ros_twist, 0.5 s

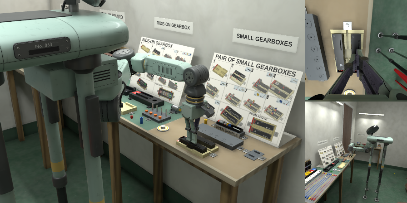R 537 -115 52, 0 0 -100, -100 0 0, 0. Base. Camera -261 -836 628, 59 71 -37, 77 -64 -1

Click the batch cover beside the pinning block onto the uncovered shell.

twist: {linear: {x: 0.000, y: 0.000, z: -0.007}, angular: {x: 0.00, y: 0.00, z: 0.00}}
gripper: {position: 0.000}
cmd_vel: {linear: {x: 0.000, y: 0.000}, angular: {z: 0.000}}
